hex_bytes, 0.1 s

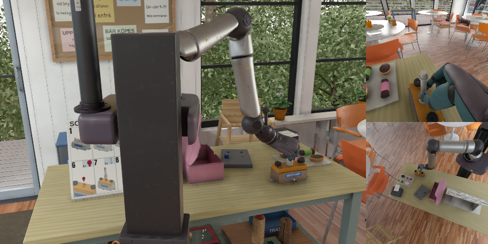R 406 488 1165, 29 82 50, 91 -6 -42, 0, tips 18 37 124, 16 57 126, 7 45 63, -10 43 56, -22 42 51. Base. Camera 589, -1 28 96, 100 2 0

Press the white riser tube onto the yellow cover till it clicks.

7EF800811800800800FF07FC80F7EE7F480B80C800800800800800800800800800800800800
